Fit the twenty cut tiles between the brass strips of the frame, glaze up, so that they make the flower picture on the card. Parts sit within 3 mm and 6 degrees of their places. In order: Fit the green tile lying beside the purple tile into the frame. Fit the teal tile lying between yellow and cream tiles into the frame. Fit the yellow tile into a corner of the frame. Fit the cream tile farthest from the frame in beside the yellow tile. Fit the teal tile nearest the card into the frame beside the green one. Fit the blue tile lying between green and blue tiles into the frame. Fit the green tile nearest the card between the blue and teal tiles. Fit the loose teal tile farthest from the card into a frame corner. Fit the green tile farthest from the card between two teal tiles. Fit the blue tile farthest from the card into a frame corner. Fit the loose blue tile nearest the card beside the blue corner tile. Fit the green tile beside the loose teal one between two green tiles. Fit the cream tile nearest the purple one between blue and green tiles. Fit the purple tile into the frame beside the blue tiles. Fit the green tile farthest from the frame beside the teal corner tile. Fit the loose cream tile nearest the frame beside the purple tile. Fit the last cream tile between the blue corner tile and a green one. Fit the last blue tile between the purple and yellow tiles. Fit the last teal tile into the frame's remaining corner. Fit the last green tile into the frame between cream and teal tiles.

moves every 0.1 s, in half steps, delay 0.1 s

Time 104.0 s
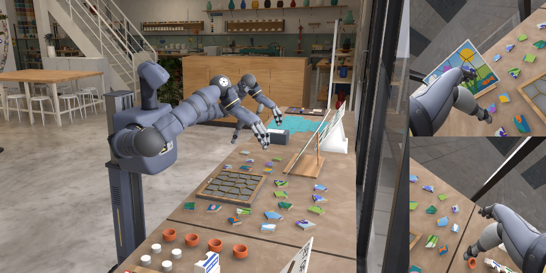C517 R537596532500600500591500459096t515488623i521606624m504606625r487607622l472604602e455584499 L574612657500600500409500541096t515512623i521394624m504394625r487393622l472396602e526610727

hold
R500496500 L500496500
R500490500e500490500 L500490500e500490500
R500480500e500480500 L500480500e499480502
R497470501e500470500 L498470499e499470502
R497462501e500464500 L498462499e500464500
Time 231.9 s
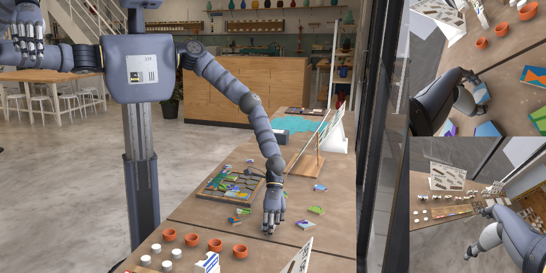C517 R388517486500600500535500406096t515488623i521606624m504606625r487607622l472604602e319515536 L554672522500600500520500598047t515485625i524422626m507423625r490460566l478461559e546577607

Lt500497500i500505500m500505500
Lt500501500i500501500m499500500
Lt500495499i500502499m499501499r500500498l501500499
Lt501493499m500502499r500500497l501500497
Lt501492499i500504499m500504499
Li499505499r500500497l501500498
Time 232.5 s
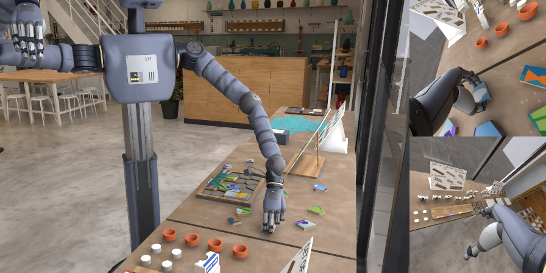C517 R388517486500600500535500406096t515488623i521606624m504606625r487607622l472604602e319515536 L554672522500600500520500598042t515482624i524425625m506426625r490460563l479461556e546577607

Lm500504499r500500497l500500498
Lt500493499l500500498
Lr500500497l500499498
L499496502
L501482504500502500500
L502464513500506500500i500504500r500499499l500499498
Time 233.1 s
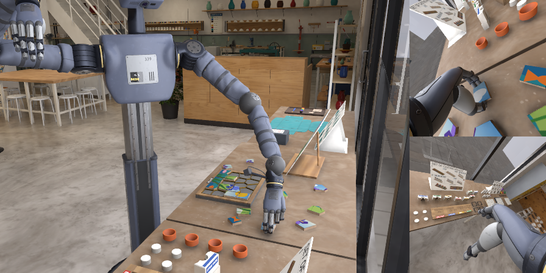C517 R388517486500600500535500406096t515488623i521606624m504606625r487607622l472604602e319515536 L554672522500600500520500598041t515483624i523426625m506427625r490460559l479460554e547576608

L502452535500516500500
L502450558500528500500
L504456578500536500500r500499499
L503464586499540502500
L504472591499542502500e524468564
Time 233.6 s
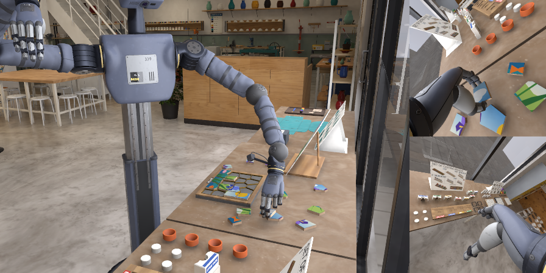C517 R388517486500600500535500406096t515488623i521606624m504606625r487607622l472604602e319515536 L555661533501600500538500592041t515483624i524426625m506427625r490459558l478459552e555569620

L504476591499542502500
L504482591502542501500
L503486592502544501500
L505488593501544503500
L505492593501544503500
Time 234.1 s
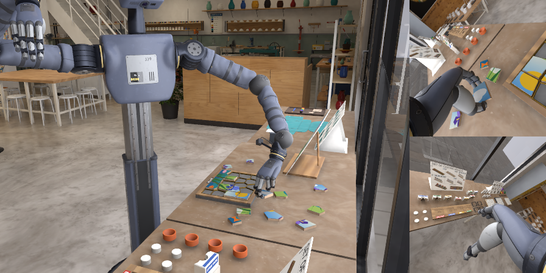C517 R388517486500600500535500406096t515488623i521606624m504606625r487607622l472604602e319515536 L556655560501600500574500568041t515483624i524426625m506427625r490459558l478459552e560560638

L505496593499544502500
L505500593500544500500
L503502592502544501500
L503506592502542501500
L505508591502542501500
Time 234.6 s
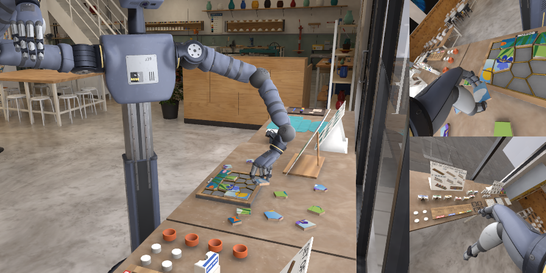C517 R388517486500600500535500406096t515488623i521606624m504606625r487607622l472604602e319515536 L556654583500600500593500536041t515483624i524426625m506427625r490459558l478459552e561556645

L505510591502544501500e503478516
L505512593500542500500
L504514591500542500500
L502518590502542501500
L504520584502540501500
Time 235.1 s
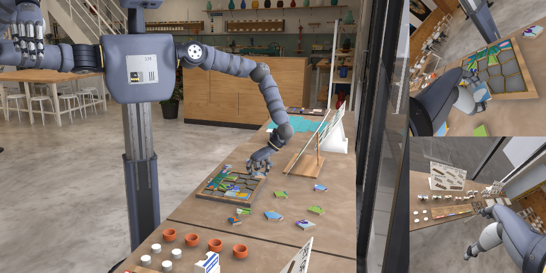C517 R388517486500600500535500406096t515488623i521606624m504606625r487607622l472604602e319515536 L558657608500600499600500497041t515483624i524426625m506427625r490459558l478459552e562550650

L504520572500534500500
L502518558500526500500t502493499r500499500
L501518539502518501500
L501516522502510501500
L499510508500504500500
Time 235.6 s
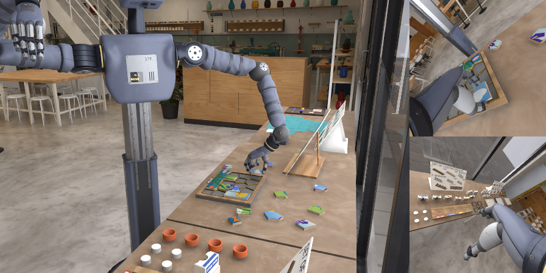C517 R388517486500600500535500406096t515488623i521606624m504606625r487607622l472604602e319515536 L558663626500600500595500468041t516483624i524426625m506427625r490458558l478459552e561550653

hold
hold
Lt499493499m500503500
hold
hold
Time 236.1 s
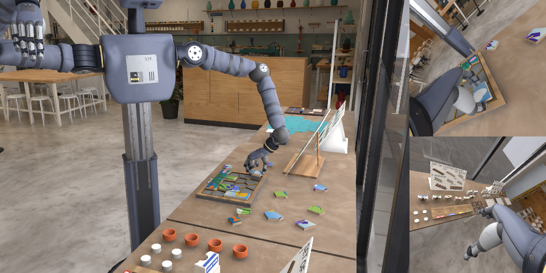C517 R388517486500600500535500406096t515488623i521606624m504606625r487607622l472604602e319515536 L558664627500600500594500467041t516483624i524426625m506427625r490458558l478459552e561551653

hold
L497502501500502500500
L497506501500504500500
L497514501
L497520501
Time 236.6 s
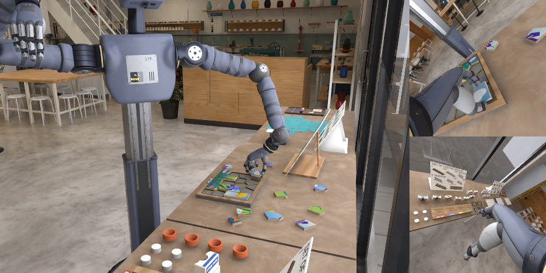C517 R388517486500600500535500406096t515488623i521606624m504606625r487607622l472604602e319515536 L558664627500600500594500466041t515483624i524426625m506426626r490458558l478459552e561551653

L497518501
L500510500
hold
hold
Lt501495499
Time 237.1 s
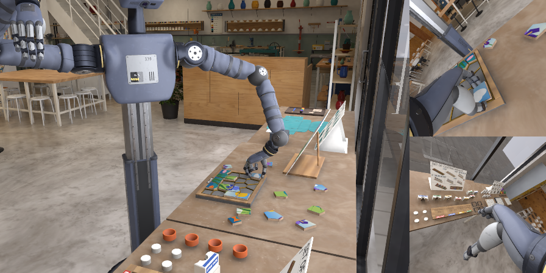C517 R388517486500600500535500406096t515488623i521606624m504606625r487607622l472604602e319515536 L558668627500600500594500465041t515483624i524426625m506427626r490458558l478459552e560554652

Lt500498500i500501500m500501500
L500500500t500501500i500499500m500499500
Lt500502500i500497500m500497500
Lt500503500i500496500m500496500
Lt500503500i500496500m500496500
Lt500502500i500497500m500496500r500502503l500500502
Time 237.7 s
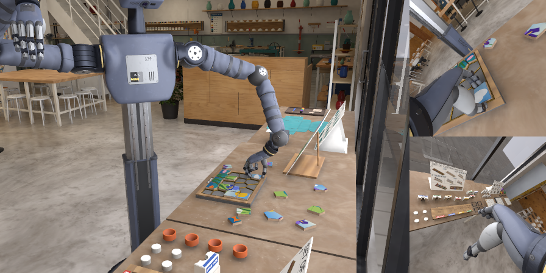C517 R388517486500600500535500406096t515488623i521606624m504606625r487607622l472604602e319515536 L558668627500600500594500466047t515485624i524423626m506424626r490458558l478459552e560554652

Lr500503504l500501503
Lr500501506
Ll501503504
Lt500499500r500499503l501502503
Lr500500502l501501503
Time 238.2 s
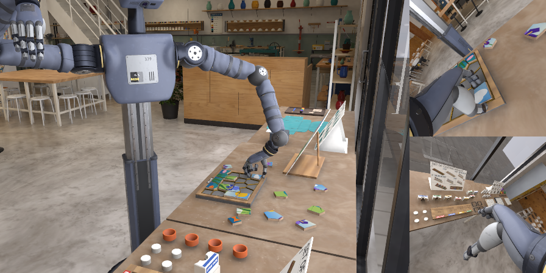C517 R388517486500600500535500406096t515488623i521606624m504606625r487607622l472604602e319515536 L558668627500600500594500466052t515487624i524420626m507420626r490460564l478461556e560554652

hold
L500498500t500504500i500496500m500496500
L502482494500496500500t500513500i500488500m500488500l500499501
L507464488500488500500i500488500m500488500
L515448476500474500500
L522442463500462500500
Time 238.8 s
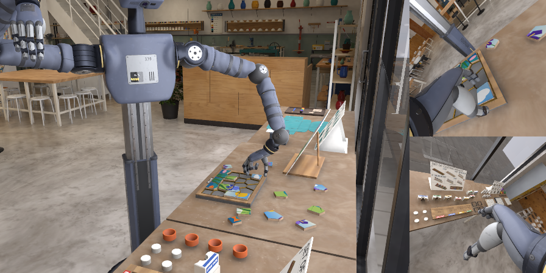C517 R388517486500600500535500406096t515488623i521606624m504606625r487607622l472604602e319515536 L558664626500600500595500469072t515497624i524410626m507410626r490460566l479461559e561551652

L530444453500452500500
L531450449500446500500
L532452446500442500500
L532456446500442500500
L535458445498442499500
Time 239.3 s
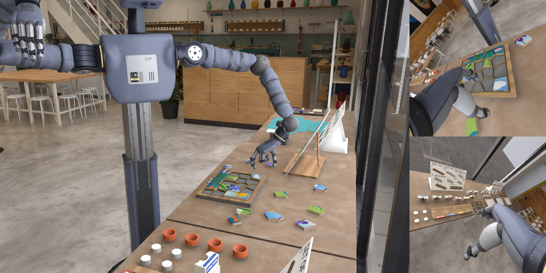C517 R388517486500600500535500406096t515488623i521606624m504606625r487607622l472604602e319515536 L567648612500600500598500520077t515499624i524407626m507407626r490460566l479461559e562541655

L533460444498442499500
L532462446500442500500
L534464446500442500500
L537466445498442499500
L538468448498442499500
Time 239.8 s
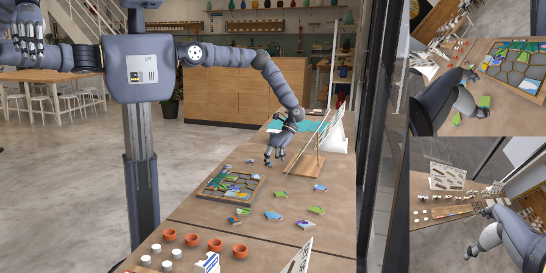C517 R388517486500600500535500406096t515488623i521606624m504606625r487607622l472604602e319515536 L576638597500600500573500568077t515499624i524407626m507407626r490460566l479461559e563535656

L541468451500442500500
L543468452500442500500
L547472453498440499500
L550476456498440499500
L555478460500442500500
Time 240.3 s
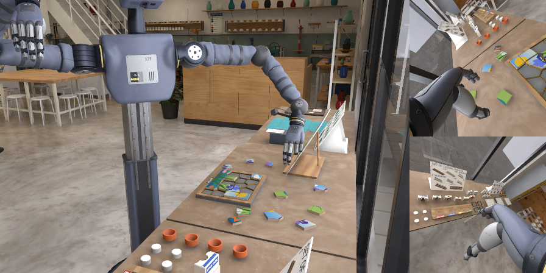C517 R388517486500600500535500406096t515488623i521606624m504606625r487607622l472604602e319515536 L587630585500600500531500595077t515499624i524407626m507407626r490460566l479461559e563532656

L558480463501442498500
L565486468501440498500
L569492474498442499500
L575498480498444499500
L578504490501444498500
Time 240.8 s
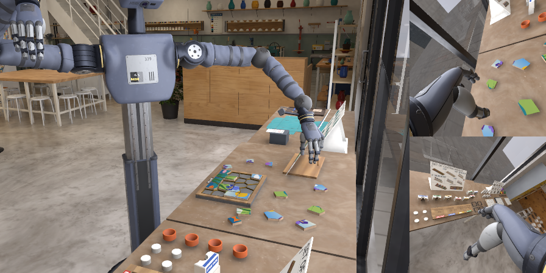C517 R388517486500600500535500406096t515488623i521606624m504606625r487607622l472604602e319515536 L605626575500600500472500596077t515499624i524407626m507407626r490460566l479461559e563537654

L573514497501442498500
L566520505500442500500e503524474
L555528513500442500500
L546534521501442498500
L532546529503442499500
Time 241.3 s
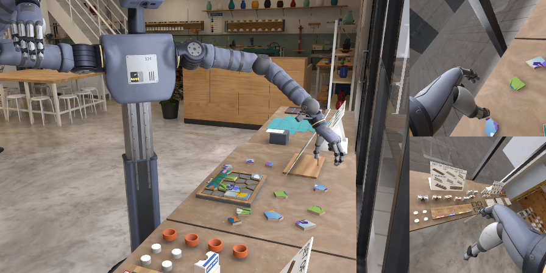C517 R388517486500600500535500406096t515488623i521606624m504606625r487607622l472604602e319515536 L623631576499600499427500568077t515499624i524407626m507407626r490460566l479461559e564544648

L525550537503440499500
L514556545501440498500
L504562548501442498500
L496566552502442501500
L494566553502444501500
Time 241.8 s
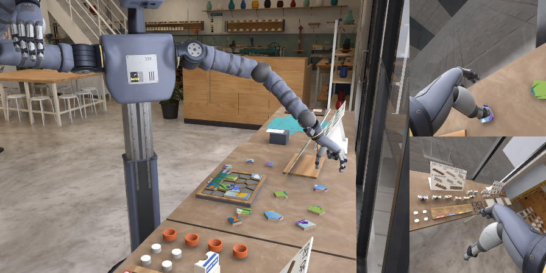C517 R388517486500600500535500406096t515488623i521606624m504606625r487607622l472604602e319515536 L628645586500600500402500521077t515499624i524407626m507407626r490460566l479461559e562553644

L490566552501446498500
L489566549501448498500
L491560542500456500500
L495552532500464500500
L496540522502476501500
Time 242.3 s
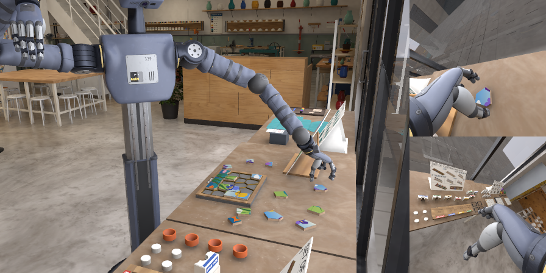C517 R388517486500600500535500406096t515488623i521606624m504606625r487607622l472604602e319515536 L625662599500600499403500475077t515499624i524407626m507407626r490460566l479461559e558565639

L497528514502488501500
L498514506500494500500
hold
hold
L503514497
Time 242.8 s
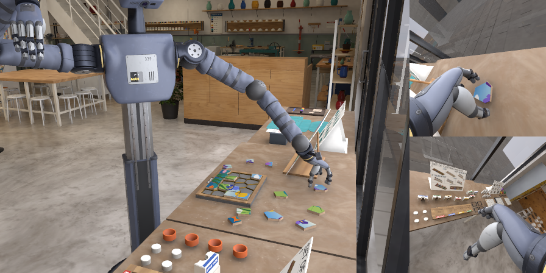C517 R388517486500600500535500406096t515488623i521606624m504606625r487607622l472604602e319515536 L625668602500600500406500466077t515499624i524407626m507407626r490460566l479461559e556568637

L504526495
L500524494
L501512498
hold
L500502500
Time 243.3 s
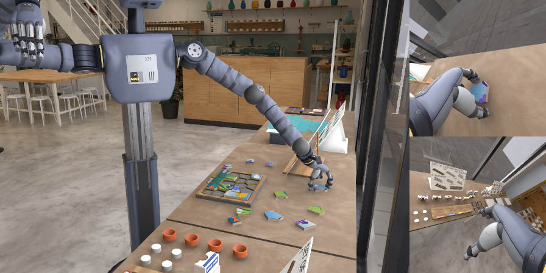C517 R388517486500600500535500406096t515488623i521606624m504606625r487607622l472604602e319515536 L625672601500600500406500466077t515499624i524407626m507407626r490460566l479461559e554572633

hold
L500500500
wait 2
Lt500491500i500508500m500508500
Lt500487500i500511500m500512500
Lt500488500i500511500m500512500
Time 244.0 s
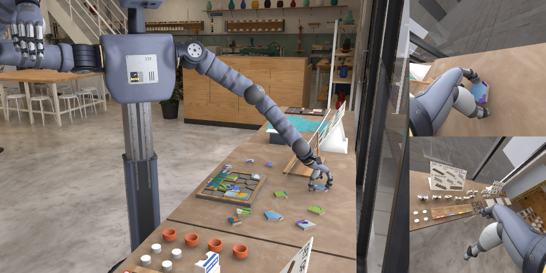C517 R388517486500600500535500406096t515488623i521606624m504606625r487607622l472604602e319515536 L625672601500600500406500466073t515497624i524409626m507409626r490460566l479461559e554573632

Lt500495500
Lt500496500i500502500m500502499
Lt500494500i500501500m500502499r500500497l500500497
hold
Lt500493499i499503499m500505499r500500497
Lm500506499r500500497l501499498
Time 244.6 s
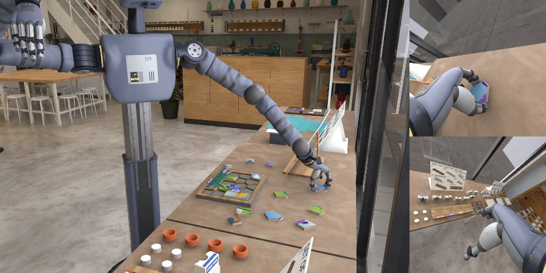C517 R388517486500600500535500406096t515488623i521606624m504606625r487607622l472604602e319515536 L625672601500600500406500466052t515486625i524420626m507419625r490460563l479461557e554573632

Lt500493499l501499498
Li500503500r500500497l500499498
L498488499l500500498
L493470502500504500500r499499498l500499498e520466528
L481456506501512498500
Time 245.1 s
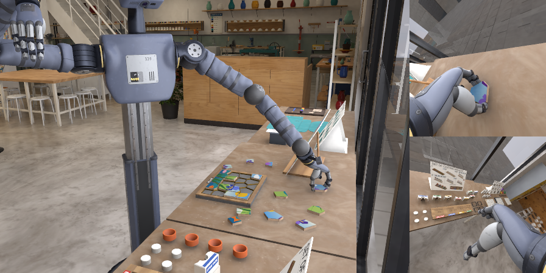C517 R388517486500600500535500406096t515488623i521606624m504606625r487607622l472604602e319515536 L625671601500600500406500466051t515486624i524421625m507420625r491460559l479460553e556570635

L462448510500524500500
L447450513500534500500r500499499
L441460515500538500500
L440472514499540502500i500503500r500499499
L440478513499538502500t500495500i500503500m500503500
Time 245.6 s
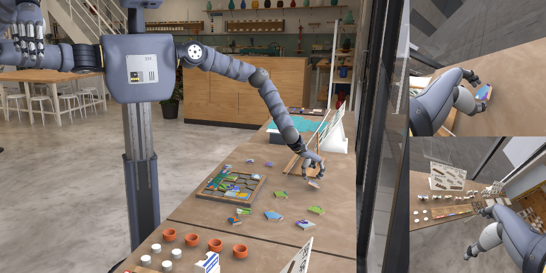C517 R388517486500600500535500406096t515488623i521606624m504606625r487607622l472604602e319515536 L613659604501600500400501493041t515480624i523423625m507424624r490458558l479459552e561551652

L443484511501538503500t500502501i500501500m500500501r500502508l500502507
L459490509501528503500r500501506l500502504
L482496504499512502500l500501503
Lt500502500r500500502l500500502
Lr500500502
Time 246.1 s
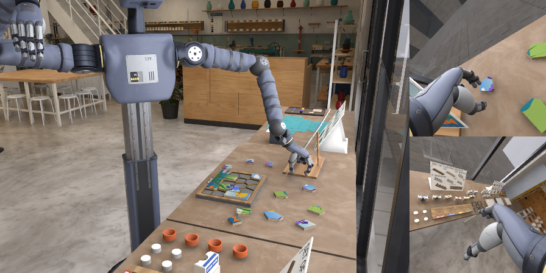C517 R388517486500600500535500406096t515488623i521606624m504606625r487607622l472604602e319515536 L603655606500600500401500516042t515481624i523424625m507425625r490459563l478461557e562544655

Lt500504500i500497500m500497500r500500502
L503494499500492500500t500511500i500489500m500488500l501500501
L504486499500482500500t500516500i500484500m500483500
L507482498500470500500t500513500
L510484495500460500500
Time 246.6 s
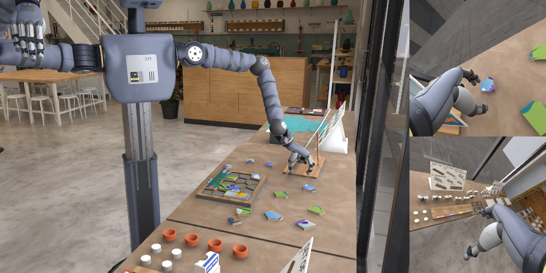C517 R388517486500600500535500406096t515488623i521606624m504606625r487607622l472604602e319515536 L603654606500600500400500509063t515492625i523414625m507413626r490459566l479461559e562543655

L513488494500456500500
L515490495500456500500
L514492497502454501500
L512494496502454501500
L511502498500456500500
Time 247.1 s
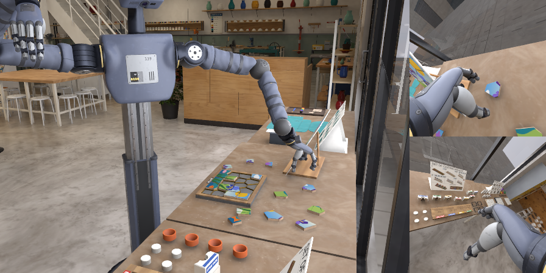C517 R388517486500600500535500406096t515488623i521606624m504606625r487607622l472604602e319515536 L607651604500600500405500470077t515499625i523408625m507407625r490459566l479461559e562548652

L512508496500456500500
L514518497500456500500
L514528497500456500500
L512540496501458498500
L512546496501458498500
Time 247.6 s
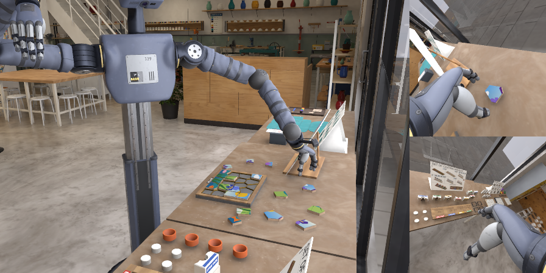C517 R388517486500600500535500406096t515488623i521606624m504606625r487607622l472604602e319515536 L611655603500600500428499430077t515499625i523408625m507407625r490459566l479461559e559562642

L511548498500462500500
L510544497500468500500
L505534498501478498500
L503524499501486498500
L502512501
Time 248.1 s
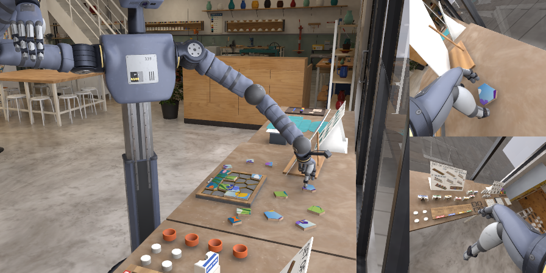C517 R388517486500600500535500406096t515488623i521606624m504606625r487607622l472604602e319515536 L613667602500600500451500413077t515499625i523408625m507407625r490459566l479461559e553574627

hold
hold
hold
L504514501
L508528503502498501500
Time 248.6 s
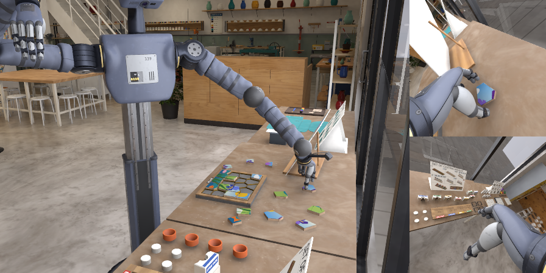C517 R388517486500600500535500406096t515488623i521606624m504606625r487607622l472604602e319515536 L613668603500600500453500412077t515499625i523408625m507407625r490459566l479461559e552575625

L506524502
L502512501
hold
L498502499
hold
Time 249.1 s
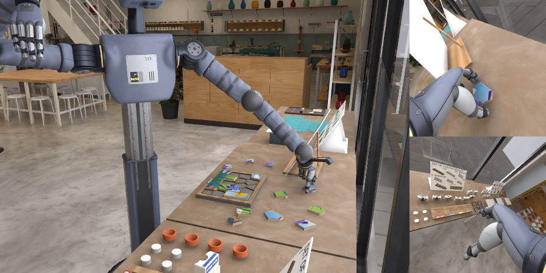C517 R388517486500600500535500406096t515488623i521606624m504606625r487607622l472604602e319515536 L614672603500600501454500411077t515499625i523408625m507407625r490459566l479461559e549577619

L500500500
Lt500496500i500505500m500504500
Lt500489500i500513500m500512500
Lt500489500i500513500m500512500
Lt500489500i500505500m500512500
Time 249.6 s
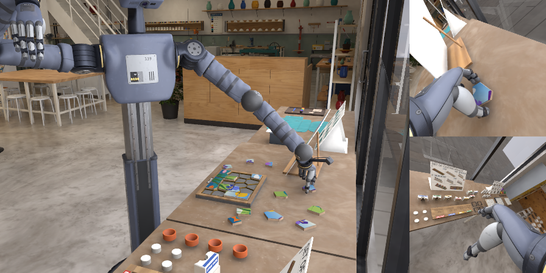C517 R388517486500600500535500406096t515488623i521606624m504606625r487607622l472604602e319515536 L614672603500600501454500411067t515495625i523414625m507412625r490459566l479461559e549577619

Lt500497500i500505500m500505500
Lt500501500i500501500m500500499
Lt500496500i500503500m500502499r500500499l500500499
Lt500493499r500500497l500500497
Lt500492499i500503500m500503500
Li500504500m500504500r500500497l501500497
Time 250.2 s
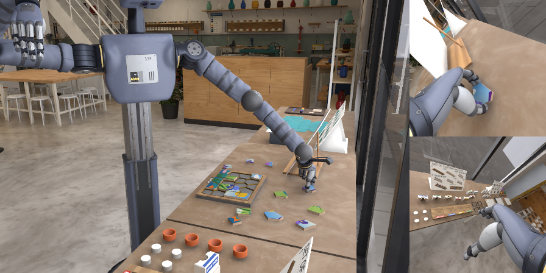C517 R388517486500600500535500406096t515488623i521606624m504606625r487607622l472604602e319515536 L614672603500600501454500411053t515488624i524421625m507420625r490459564l479461557e549577619

Lt500493500m500505500r500500497
Ll501499498
Lr500500497l500500498
L500498500
L496482501498502499500t501492499r500499498l500499498
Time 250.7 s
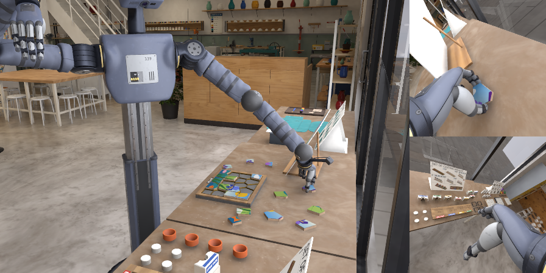C517 R388517486500600500535500406096t515488623i521606624m504606625r487607622l472604602e319515536 L614672603500600501454500411052t515489625i524422626m507421626r490460560l479460554e550577620

L490462503498506499500
L478450507500516500500e536452583
L462450510500526500500r499499499
L448456513500534500500
L440464513499538502500
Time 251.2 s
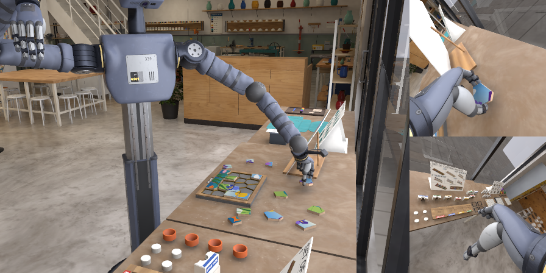C517 R388517486500600500535500406096t515488623i521606624m504606625r487607622l472604602e319515536 L608662604501600500441501419052t515488624i524421626m507421626r490458558l479459552e557565641

L436472513499540502500
L433478514499542502500
L431484515501548503500
L426488518502550501500
L421494518500552500500
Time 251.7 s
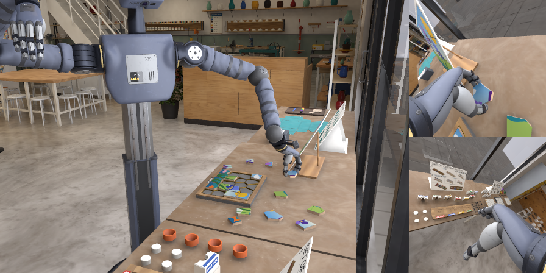C517 R388517486500600500535500406096t515488623i521606624m504606625r487607622l472604602e319515536 L590655608501600500414501450052t515488624i524421626m507421626r490458558l479459552e561551653

L419500518499552502500
L417506517499552502500
L420510516499554502500
L422514517499552502500
L422520517500550500500
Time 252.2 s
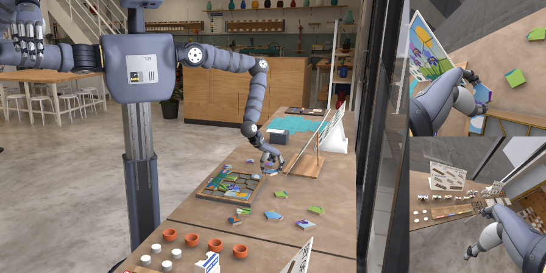C517 R388517486500600500535500406096t515488623i521606624m504606625r487607622l472604602e319515536 L571656612500600500400500492052t515488624i524421626m507421626r490458558l479459552e561545657

L429522515500546500500
L442522513499538502500
L461522509500526500500
L477522505500516500500
L490516503
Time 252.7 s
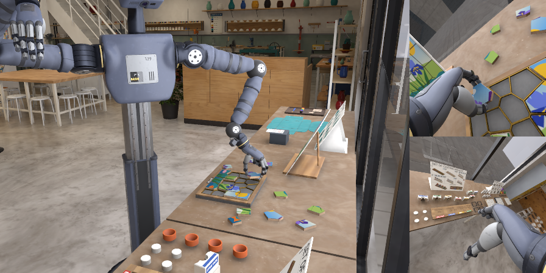C517 R388517486500600500535500406096t515488623i521606624m504606625r487607622l472604602e319515536 L554662616500600500405500530052t515488624i524421626m507421626r490458558l479459552e559549660

L497506501
hold
hold
hold
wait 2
L502502501500502500500
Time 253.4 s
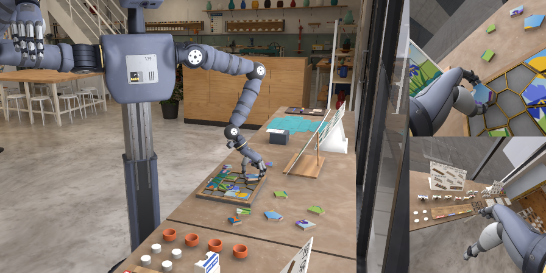C517 R388517486500600500535500406096t515488623i521606624m504606625r487607622l472604602e319515536 L552664616500600500405500533052t515488624i524421626m507421626r490458558l479459552e558551660

L502506501
L499514502
L499518502
L500514500
L500508500
